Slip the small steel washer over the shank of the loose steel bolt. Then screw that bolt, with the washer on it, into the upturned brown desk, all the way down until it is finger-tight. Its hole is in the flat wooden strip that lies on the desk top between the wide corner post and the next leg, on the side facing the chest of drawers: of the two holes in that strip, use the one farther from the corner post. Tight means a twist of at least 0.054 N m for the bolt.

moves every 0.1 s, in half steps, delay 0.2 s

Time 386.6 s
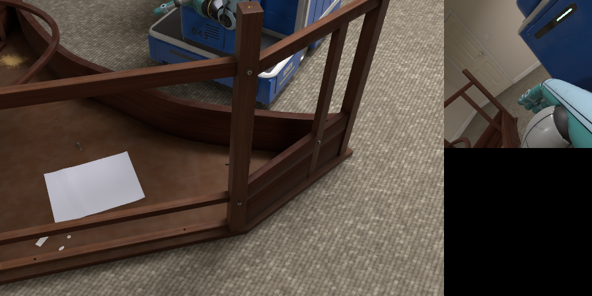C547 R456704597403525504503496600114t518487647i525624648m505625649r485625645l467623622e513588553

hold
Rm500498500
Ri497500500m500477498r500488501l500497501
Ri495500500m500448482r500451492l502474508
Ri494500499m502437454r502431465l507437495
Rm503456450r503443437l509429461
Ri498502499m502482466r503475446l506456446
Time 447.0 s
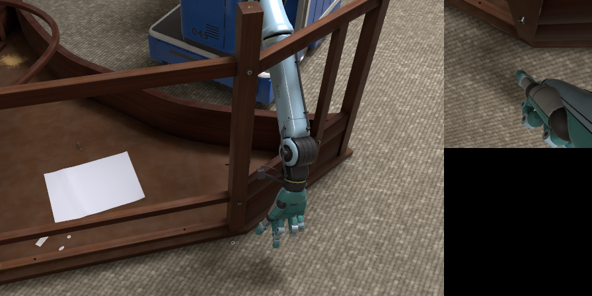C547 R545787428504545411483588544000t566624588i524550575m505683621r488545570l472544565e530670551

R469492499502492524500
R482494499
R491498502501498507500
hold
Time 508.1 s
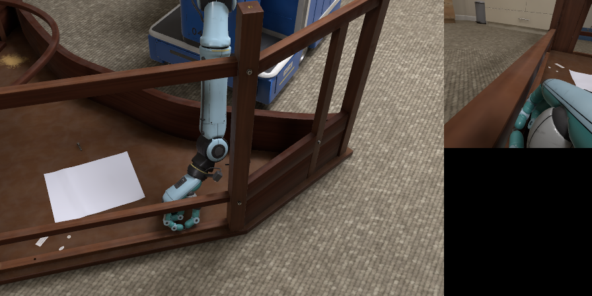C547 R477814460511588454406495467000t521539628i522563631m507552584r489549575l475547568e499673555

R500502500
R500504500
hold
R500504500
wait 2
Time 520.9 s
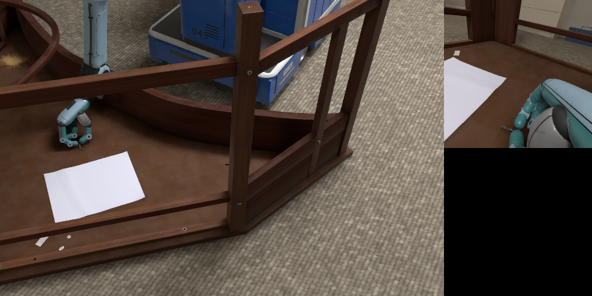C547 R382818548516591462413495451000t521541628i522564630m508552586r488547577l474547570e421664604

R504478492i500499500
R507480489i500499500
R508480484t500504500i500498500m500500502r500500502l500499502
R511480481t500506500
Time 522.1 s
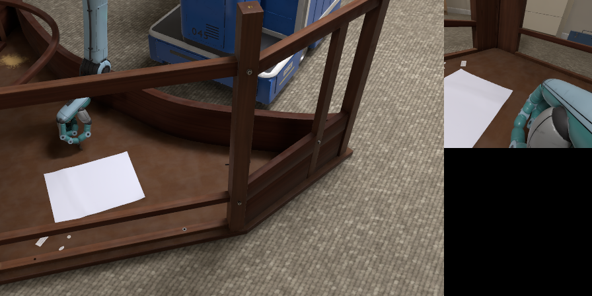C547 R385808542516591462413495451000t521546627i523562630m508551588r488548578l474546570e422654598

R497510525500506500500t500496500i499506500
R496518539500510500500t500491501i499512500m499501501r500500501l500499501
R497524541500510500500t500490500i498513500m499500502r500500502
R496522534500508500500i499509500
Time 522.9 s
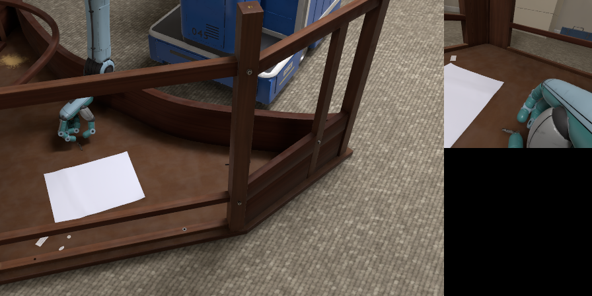C547 R384813550514591461410495457010t521536628i521576630m507551589r488548579l474546571e422658602

hold
R493510495500494500500
R487522490500488500500
R486528488502486499500
R488524492
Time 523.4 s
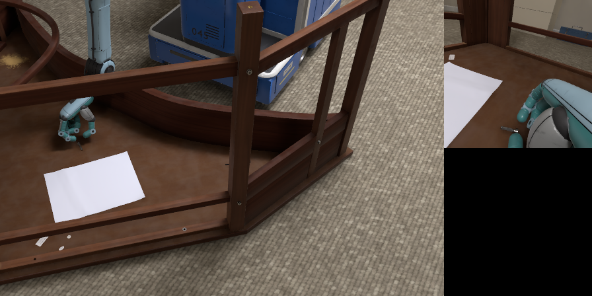C547 R384814550514591461410495457011t521535628i521576630m507551589r488548579l474546571e422659603

R495518497
R499514498500498500500
R499510498
R500508500
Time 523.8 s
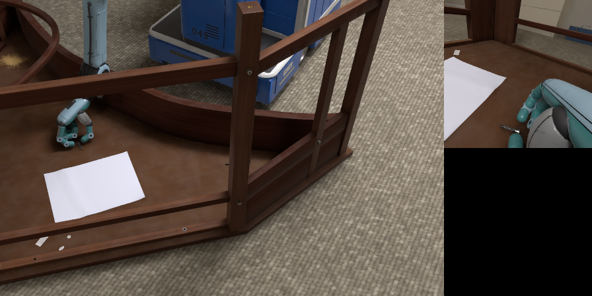C547 R382818549517591463413496451011t521535628i521576630m507551589r488548579l474546571e421664604

hold
R500502500
hold
hold
R500504500
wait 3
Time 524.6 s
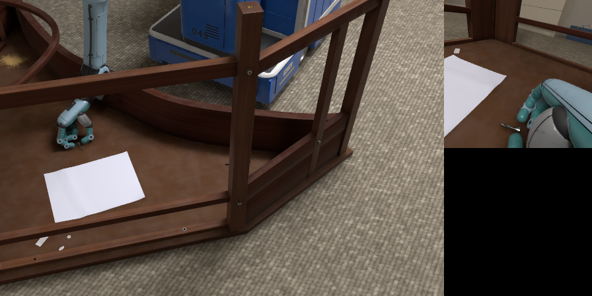C547 R382820549517591463413496451011t521535628i521576630m507551589r488548579l474546571e421665604

R502502499t499500501
R502500499
R502498499
R500496500t499500501
R500494500t499500500
R500492500
Rt500500499
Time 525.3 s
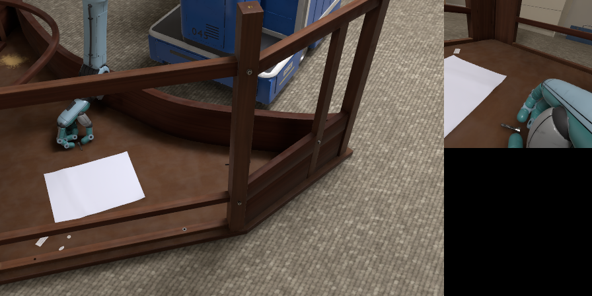C547 R382819549517591463413496451011t520535629i521576630m507551589r488548579l474546571e421665604

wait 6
R499500498
hold
hold
hold
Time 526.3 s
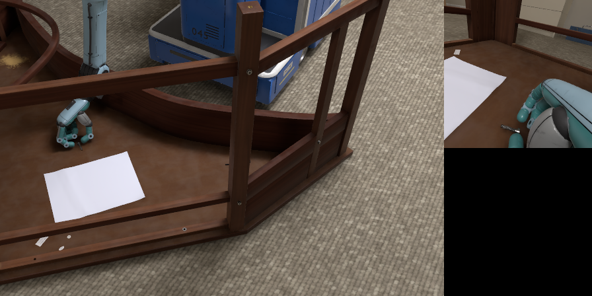C547 R382818549517591463413496451010t520535628i521576630m507551589r488548579l474546571e421664604

Rt501501500i500498500
Rt500504500i500495500
Rt500504500
Ri500495500
Rt501502500i501495500m500501500
Ri501495500
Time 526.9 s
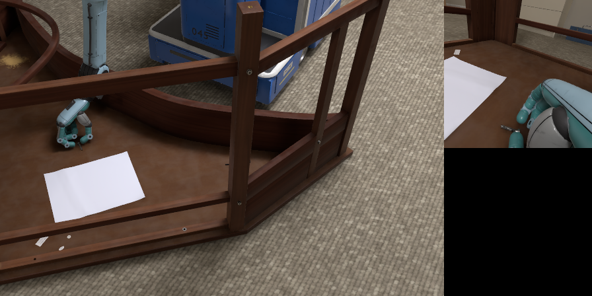C547 R382818548517591463413496451006t520538628i521573630m507551588r488548579l474546571e421664604

Rt500502500i501494499
Rt500503500i501494499
Rt499504500i500495500
Rt500504500i500496500
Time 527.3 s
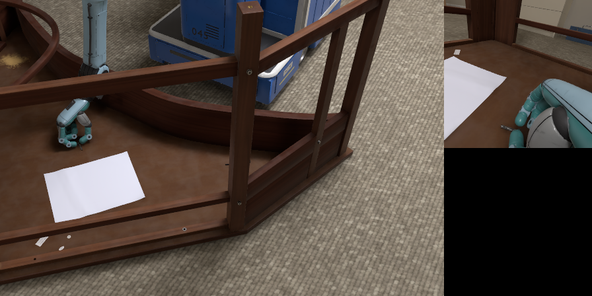C547 R382818548517591463413496451001t521541628i522567630m507552588r488548579l474546571e421664604

Rt500500499i500500499m500500499r500500499l501500499
Rr500500498
Rm500500499
Rt501501500i500499500m500500499l500500499
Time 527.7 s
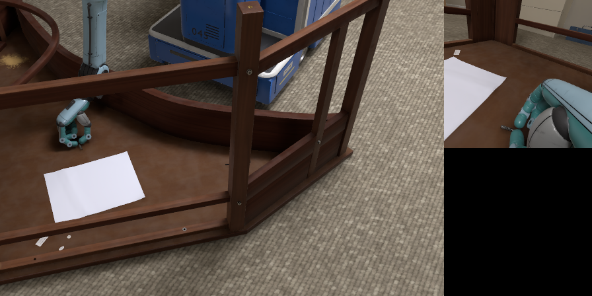C547 R382818548517591463413496451000t520542629i522565630m507552588r488548579l474546571e421664604

Rt500501500
Rm500500499
hold
R500496500
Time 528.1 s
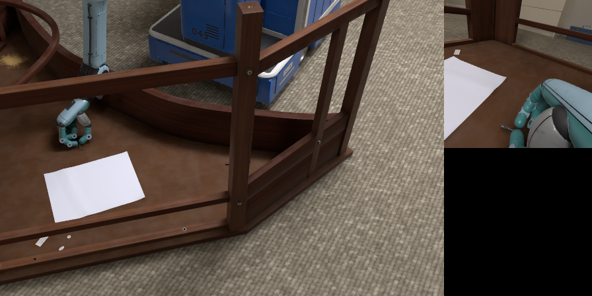C547 R382818548517591463413496451000t521541628i522564630m507552587r488548577l475546570e421664604

R502490499
R503484498
R503480495t500501500i500499500
R502478493
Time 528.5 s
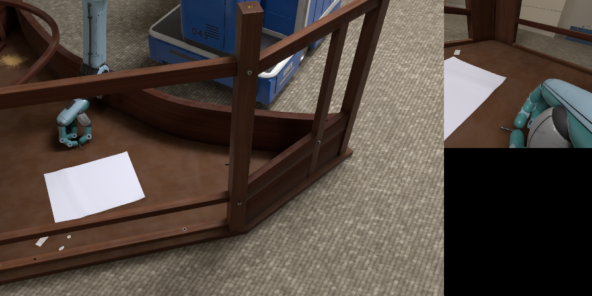C547 R382818549517591463413496451000t520542628i523564630m507552586r488548577l474546569e421664604

R504478489t500504500i500497500m500500502r500500502l500500501
R508480488t500505500
R509478483t500505500i500498500r500500501
R512480480t500505500
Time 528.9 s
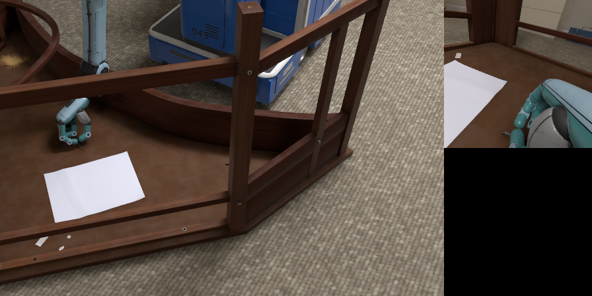C547 R382814548517591463413496451000t521543628i523563630m507552586r488548577l474546570e421660602

R513480477t500500499
R509486483t500500499i500498499m500500499r500500499
Rl501500499
Rm500500499r500500498
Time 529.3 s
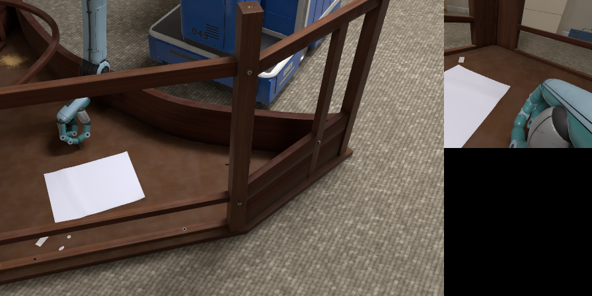C547 R384811544516591463413496451000t520548628i522562630m507552588r488548579l474546570e421656600

hold
R499502506i500499500
R498508520t500497500i499504500r500501500
R495514532498500501500t501492501i499511500m500500501r500500501l500500501
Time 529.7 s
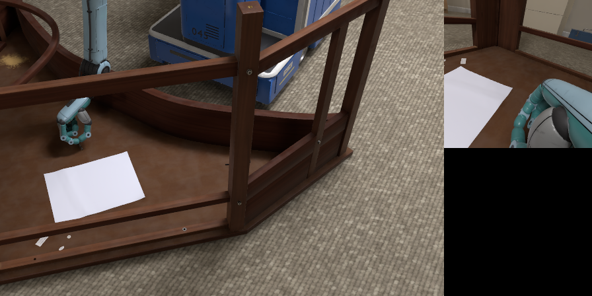C547 R385810543517591463413496451000t520546628i522562630m508552587r488548577l475546569e422656599

R495518535t500490500i498514499m500500502r500500502
R495518529t500492500i499510500l500500501
R497516522
R498512517
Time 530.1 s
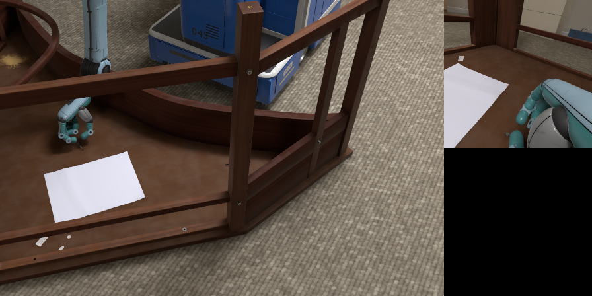C547 R384812548516591462413495451007t521538628i521574629m508552588r488548578l475546570e421657602

hold
hold
hold
R492508493500496500500
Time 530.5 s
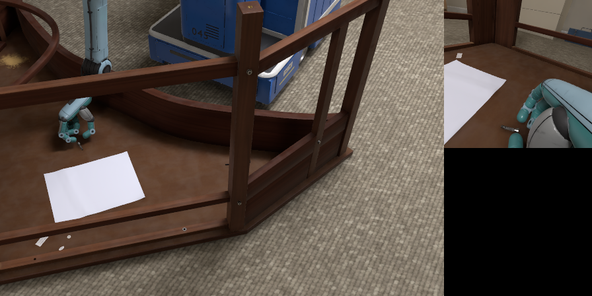C547 R384814550516591462413495451010t520535628i521576630m508552588r488548579l475546571e420660604

R486516488500490500500
R484520490
R489518493500494500500
R496514498
R499510498
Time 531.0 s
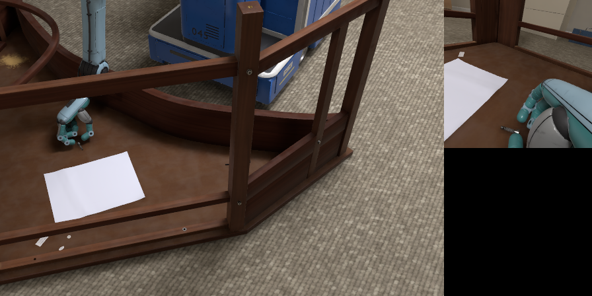C547 R382816549518591463415495447010t520535628i521576630m508552588r488548579l475546571e419662605

hold
hold
hold
hold
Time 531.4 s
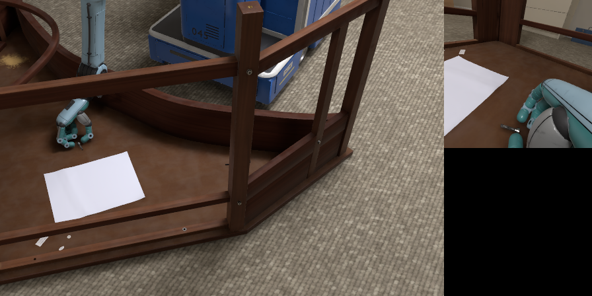C547 R382819549518591463416495447010t520535628i521576630m508552588r488548579l475546571e420665605

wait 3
Rt500504500i500496500
Rt500505500i500495500
Ri500495500
Ri501495500
Rt500501500i501495500
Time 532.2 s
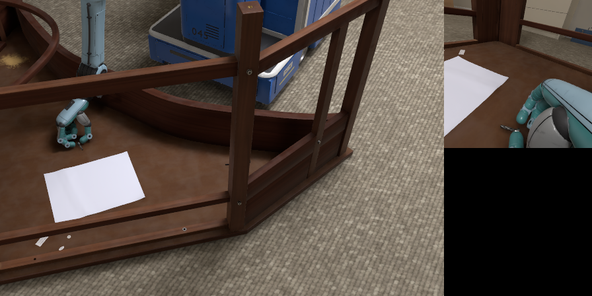C547 R382818549518591463416495447005t521539628i521572630m508552588r488548579l475546571e420665605

Rt500502500i501494500
Rt500503500i500494500
Rt500504500i500494500
Rt500501500i500499500
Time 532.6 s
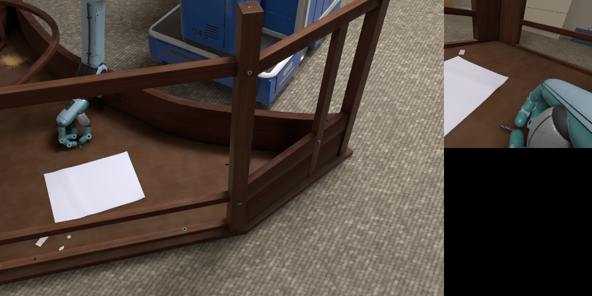C547 R382818549518591463416495447000t521541628i522566630m508552588r488548579l475546571e420665605

Rt500500499i500499498m500500499r500500499
Rl500500499
Rm500500498r500500498
hold
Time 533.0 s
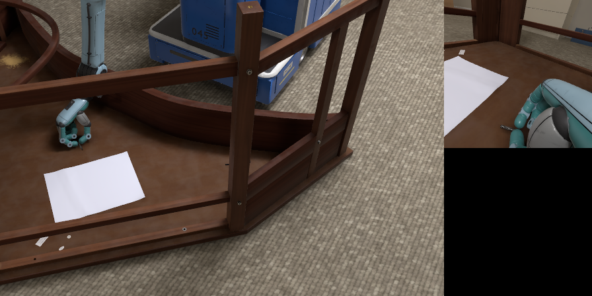C547 R382818549518591463416495447000t520542628i522565630m508551588r488548578l475546571e420665605

hold
R499498498
R499494498
R499492498
R500490500
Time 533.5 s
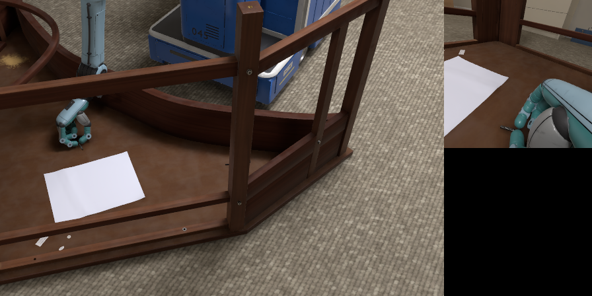C547 R381818549518591463416495447000t520541628i522564630m508552586r488548577l474546570e420665605

hold
R503496500500498500500
hold
hold
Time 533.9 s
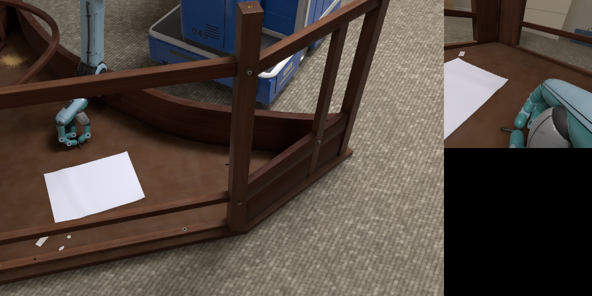C547 R381817548518591463416495447000t520541628i522564630m508552586r488548577l474546570e419663605

R500500500
hold
R500498500
R502494499
R500490497
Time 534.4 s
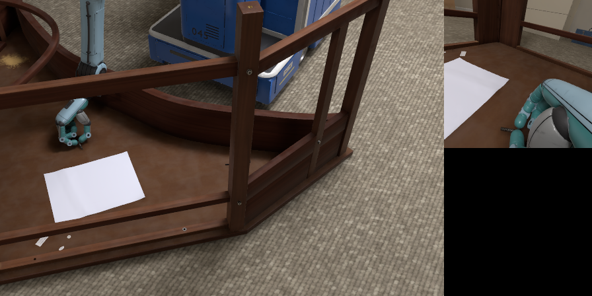C547 R382817548518591463416495446000t520541628i522564630m508552586r488548577l474546570e419663605

R502488496
R503488495
R503488495
R503490495
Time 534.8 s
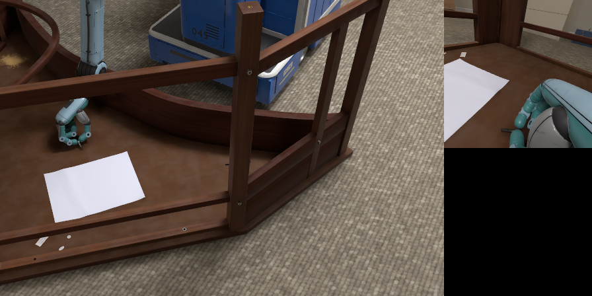C547 R382816548518591463416495446000t520541628i522564630m508552586r488548577l474546570e419662604

hold
hold
hold
R502494496
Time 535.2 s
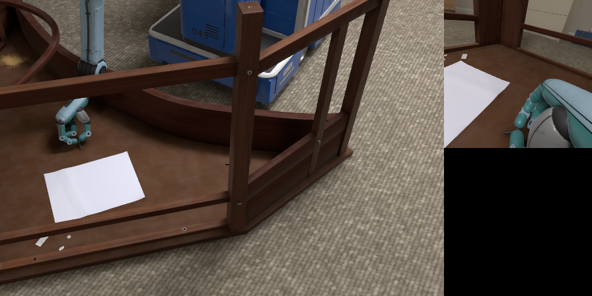C547 R382814547518591463416495446000t520541628i522564630m508552586r488548577l474546570e419660603

R503492495
R505488491
R507490489
R508490488
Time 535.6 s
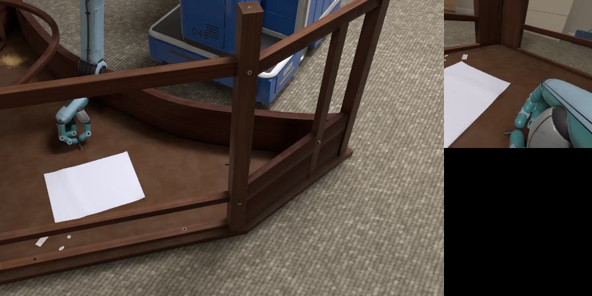C547 R383813547518591463416495446000t520541628i522564630m508552586r488548577l474546570e419659603

R510492487
R510492487
R509492485
R507492487
